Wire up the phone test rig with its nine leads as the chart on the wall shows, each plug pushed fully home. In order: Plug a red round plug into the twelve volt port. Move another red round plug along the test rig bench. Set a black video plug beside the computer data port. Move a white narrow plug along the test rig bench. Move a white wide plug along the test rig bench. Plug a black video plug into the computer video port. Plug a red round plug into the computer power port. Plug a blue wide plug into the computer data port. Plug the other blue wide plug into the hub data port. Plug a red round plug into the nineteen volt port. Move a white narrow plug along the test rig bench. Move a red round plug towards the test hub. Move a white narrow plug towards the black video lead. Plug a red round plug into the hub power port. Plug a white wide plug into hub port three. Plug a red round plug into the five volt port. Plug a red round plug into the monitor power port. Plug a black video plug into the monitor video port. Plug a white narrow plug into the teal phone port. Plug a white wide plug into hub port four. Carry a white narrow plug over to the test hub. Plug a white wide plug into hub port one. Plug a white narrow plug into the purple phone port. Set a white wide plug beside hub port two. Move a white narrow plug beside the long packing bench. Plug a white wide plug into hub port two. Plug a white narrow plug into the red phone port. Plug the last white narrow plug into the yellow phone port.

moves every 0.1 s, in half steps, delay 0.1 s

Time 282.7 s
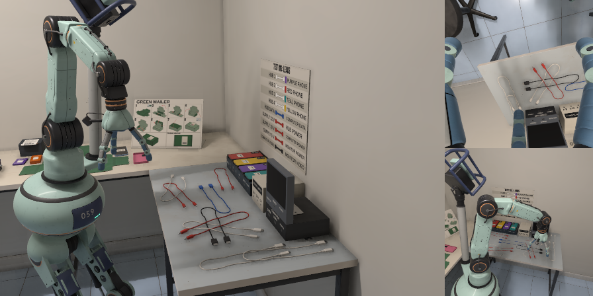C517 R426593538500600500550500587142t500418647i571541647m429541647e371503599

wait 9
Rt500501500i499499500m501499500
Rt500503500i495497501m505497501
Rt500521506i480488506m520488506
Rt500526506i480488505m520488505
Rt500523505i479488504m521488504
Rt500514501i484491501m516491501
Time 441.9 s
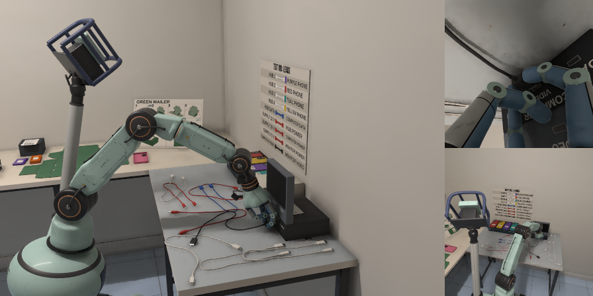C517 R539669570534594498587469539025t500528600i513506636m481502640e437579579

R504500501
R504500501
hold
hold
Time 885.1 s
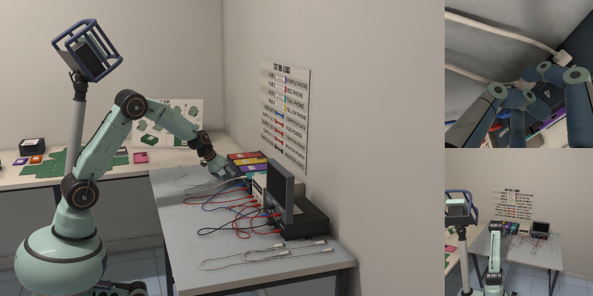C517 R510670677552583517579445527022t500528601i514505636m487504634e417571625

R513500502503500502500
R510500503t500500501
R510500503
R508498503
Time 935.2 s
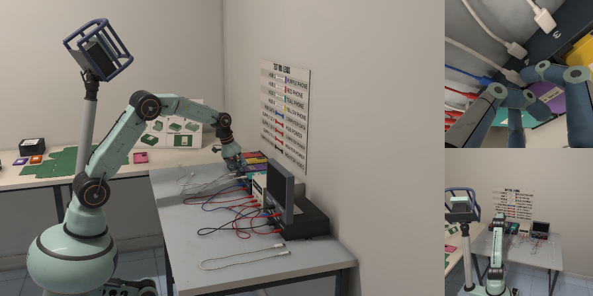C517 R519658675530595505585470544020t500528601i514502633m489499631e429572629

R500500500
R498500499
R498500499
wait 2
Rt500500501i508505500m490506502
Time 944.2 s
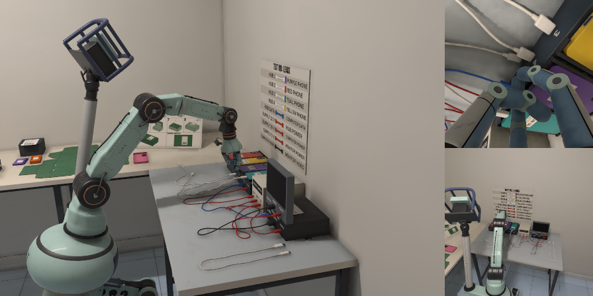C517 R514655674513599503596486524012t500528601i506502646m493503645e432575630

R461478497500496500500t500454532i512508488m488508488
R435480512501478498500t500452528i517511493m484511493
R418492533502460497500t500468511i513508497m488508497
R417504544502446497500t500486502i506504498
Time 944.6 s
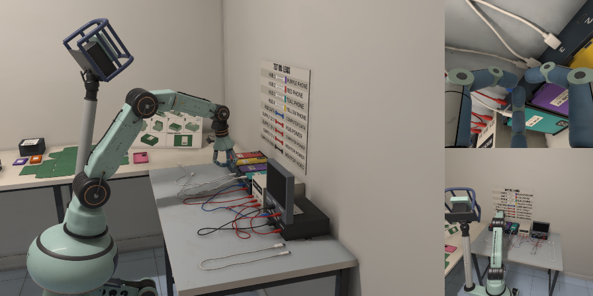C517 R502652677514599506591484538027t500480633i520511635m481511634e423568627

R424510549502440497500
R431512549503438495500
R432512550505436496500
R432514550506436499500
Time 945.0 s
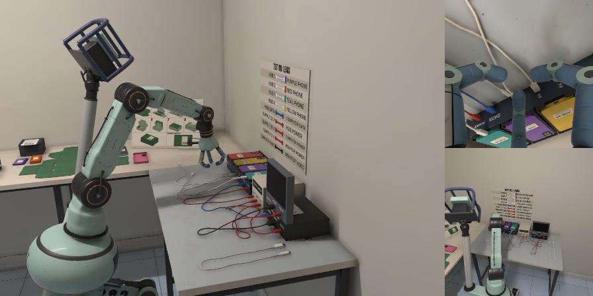C517 R486655688513598515563480575032t500476632i521512633m479512633e416564625

R432514550506438499500
R430514551506440499500
R434514549506446499500
R447512541504460501500
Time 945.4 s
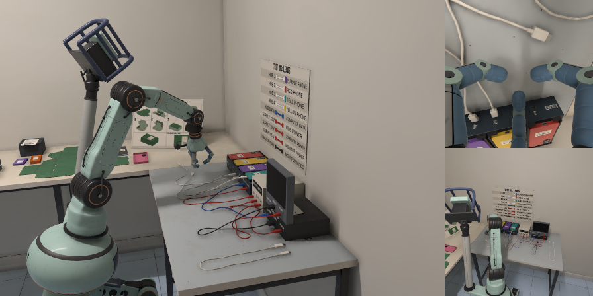C517 R471658700506597522523477594032t500476632i521512633m479512633e414563626

R461508527502476501500
R481504513
hold
R500500500502500501500
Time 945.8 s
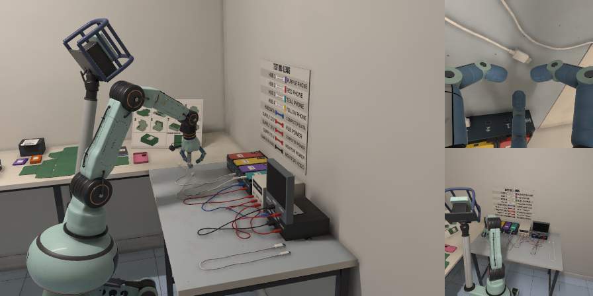C517 R465659703503597524513476596032t500476632i521512633m479512633e413563627

hold
hold
Rt500506503
Rt500507508
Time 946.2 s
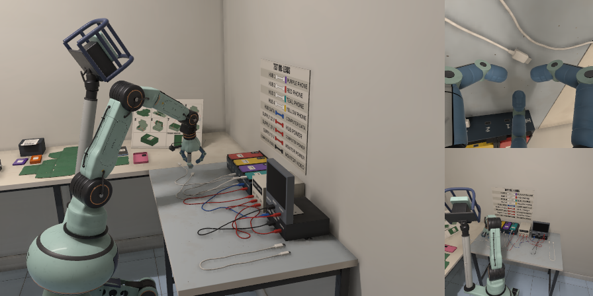C517 R465659703503597524513476596031t500477633i521512633m479512633e413563627

Rt500514500
Rt500521490
Rt500521489
Rt500519487
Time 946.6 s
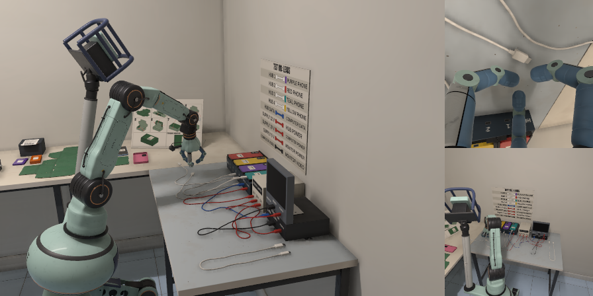C517 R465659703503597524513476596017t500499629i521512633m479512633e413563627

Rt500517485
Rt500516484
Rt500514483
Rt500512485
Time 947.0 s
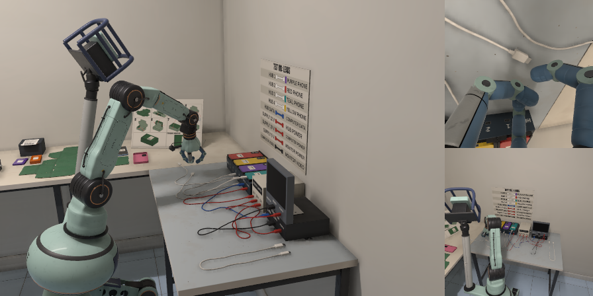C517 R465659703503597524513476596030t500520610i521512633m479512633e413563627

hold
hold
R500510500t500501499
R498520499500502500500t500501501
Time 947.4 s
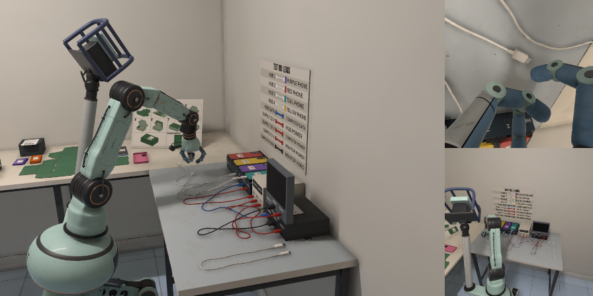C517 R465660703503597524513476596034t500528600i521512633m479512633e413563628

R497534500500506500500
R494546501500508500500t500501502
R493550503501508498500t500500501
R494546501500506497500
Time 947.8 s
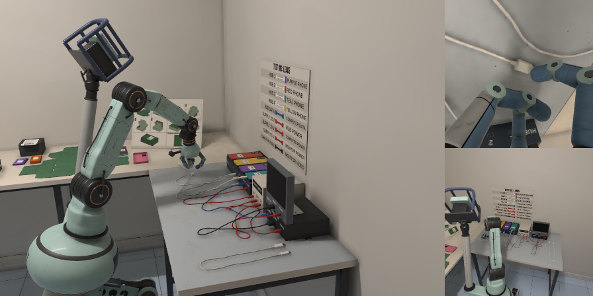C517 R464669704504597524518475595035t500529602i521512633m479512633e415565630

R497536500498504499500
R500524500
R501516498
R501510498
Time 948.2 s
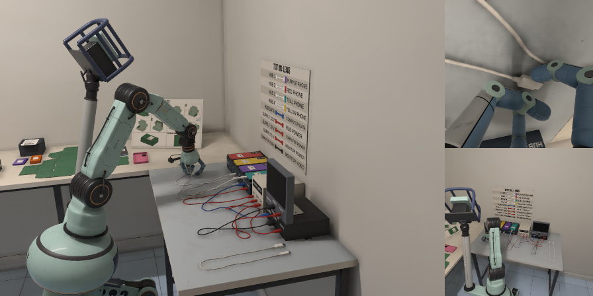C517 R464675704505597523520476595035t500528602i521512633m479512633e417566632

R500506500
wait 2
R498500499
R496498499
hold
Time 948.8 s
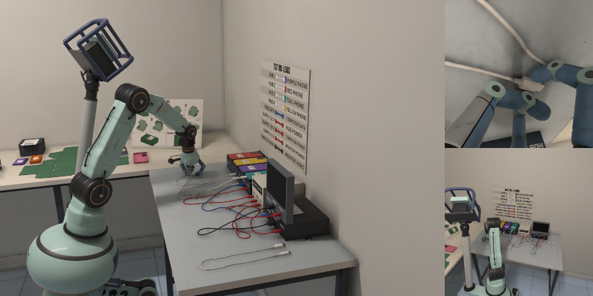C517 R464675703505597523520476595035t500528602i521512632m479512632e417566632

hold
hold
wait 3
R497500500
hold
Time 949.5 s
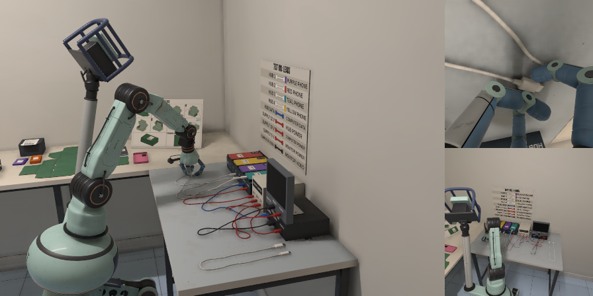C517 R464675704505597523520476595035t500528602i521512633m479512633e416566632

hold
hold
Ri493496502m507496502
Ri492495501m508495501
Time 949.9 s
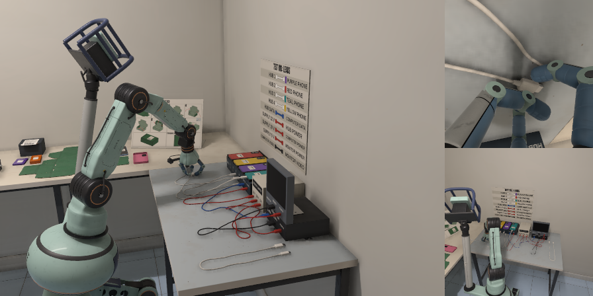C517 R463675704505597523520476595033t500528602i520512633m480512633e416566632

Ri492496501m508495501
Ri492495500m508494499
Ri491495499m508494498
Ri491495498m509494497
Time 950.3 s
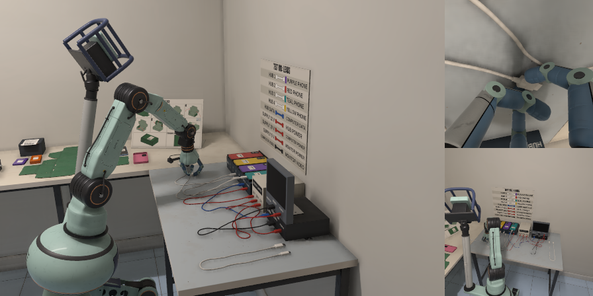C517 R463674704506597524520476595024t500528602i514507635m486507635e416566632

Rt500500498i491496497m509496496
Ri491497497
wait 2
R497486493500500500500
R494460488502502501500t500500501i491497496
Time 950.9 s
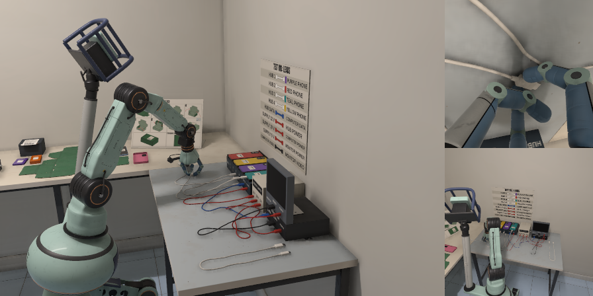C517 R463673704505597524520476595023t500528600i514506636m486506636e416565631

R490428483503504500500t500500502i492499496
R486410478503504500500m510499496
R485404472503502500500
R485406470503504500500
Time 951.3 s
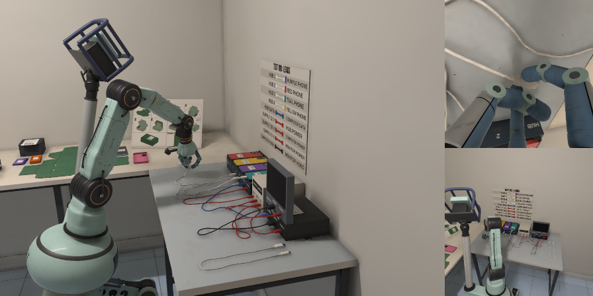C517 R461657699506596526522473594023t500528602i514505636m486505636e407559621

R484406464508508499500t500500498
R485408460511510498500
R485410455511512498500
R486410454512514496500
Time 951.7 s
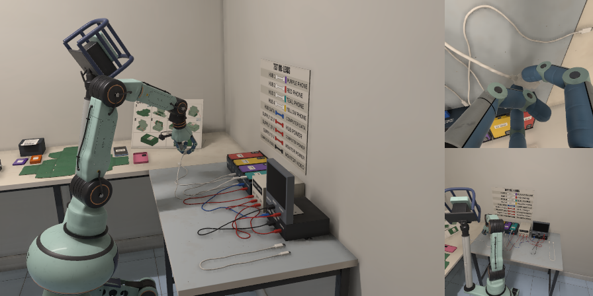C517 R457637691510594532527467590023t500528601i514505636m486505636e395554607

R483412451513514495500
R483414451512512496500
R485412452512512496500
R485410452512514496500
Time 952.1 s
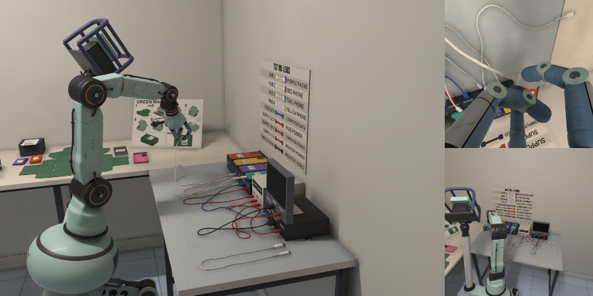C517 R454618681517590540535457583023t500528600i514505636m486505636e382553593

R485412452512514494500
R484414454512512494500
R485410455512512494500
R486408458512512494500
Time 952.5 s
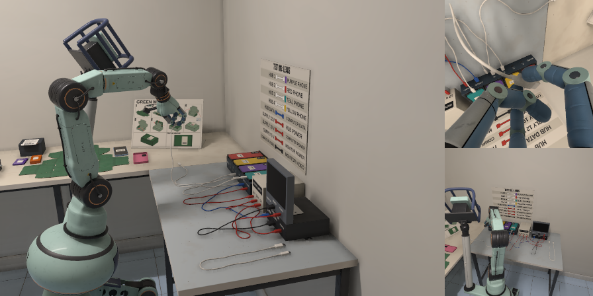C517 R451598671525585546540447575022t500528601i514505636m486505636e370555583

R486408461513510492500
R487408464514506490500
R490406466514506490500
R492404467516506492500
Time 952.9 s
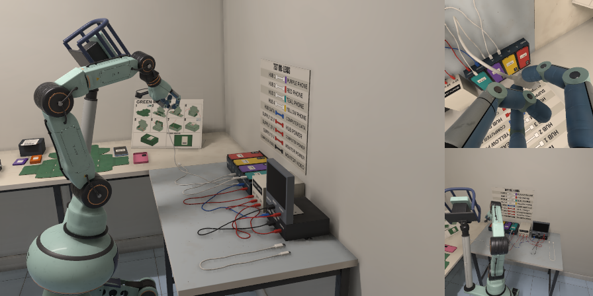C517 R448578662534578553541437566023t500528600i514505636m486505636e361557580

R490404469517506490500
R489408470515504489500
R491414471514504490500
R494422474513504492500
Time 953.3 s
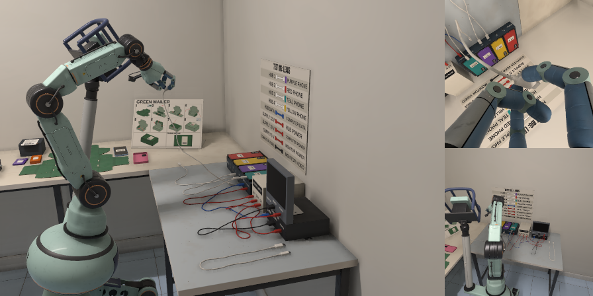C517 R445557656541568560538427557022t500528601i514505636m486505636e352557587

R495436479510504493500
R496450485509504494500
R500468490
hold
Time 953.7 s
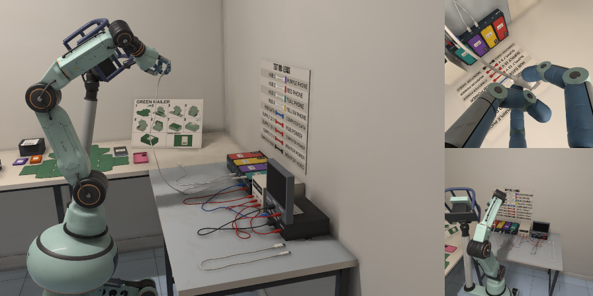C517 R444544652546562563536422550023t500528600i514505636m486505636e347557609

hold
R500500497501500498500
R500500500
R500502503500500500500
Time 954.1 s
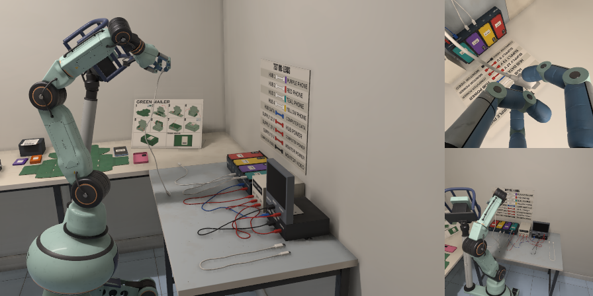C517 R444543651547561564536421550023t500528600i514505636m486505636e347557611

hold
hold
hold
hold
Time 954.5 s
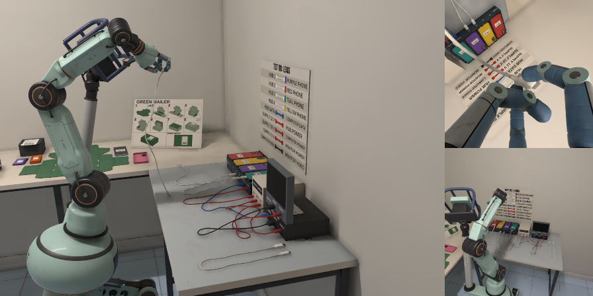C517 R444543652546562564536421550022t500528601i514505636m486505636e347557609

hold
hold
hold
hold
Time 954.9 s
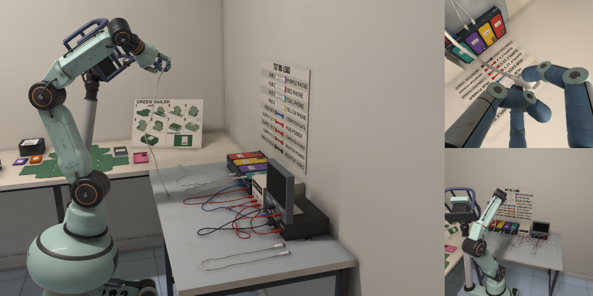C517 R444543652546562564536421550023t500528600i514505636m486505636e347557609

hold
R506488499503500500500
R514476500505502496500
R525460503510502493500
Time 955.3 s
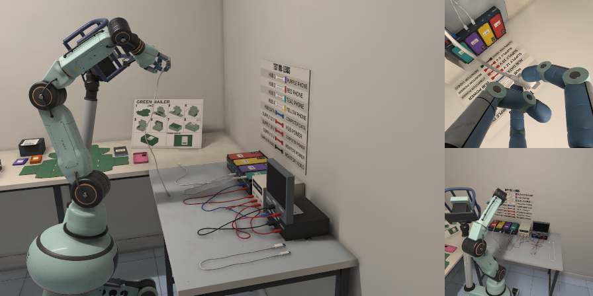C517 R445541651547560564536420549022t500528601i514505636m486505636e349557613

R530448502513502489500
R540446506513504489500
R544450507514504490500
R551460512513506492500
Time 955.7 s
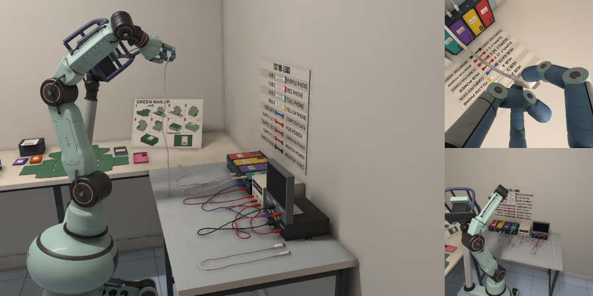C517 R451532653552553567532415542022t500528600i514505636m486505636e355556619

R555468519511510491500
R558476522510512490500
R560482523509514491500
R563490525509516491500
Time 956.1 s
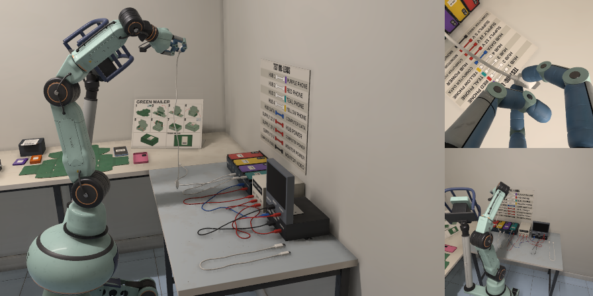C517 R465524656560543568528410532022t500528600i514505636m486505636e364553604

R565492526510516490500
R562494527510516490500
R560494526509516491500
R562494527507516490500
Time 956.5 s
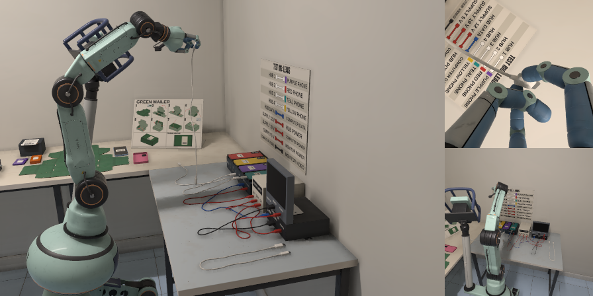C517 R479522662569535563526406523022t500528601i514505636m486505636e373553598

R560494523507514490500
R544496517506510492500
R529498511503508495500
R514498505
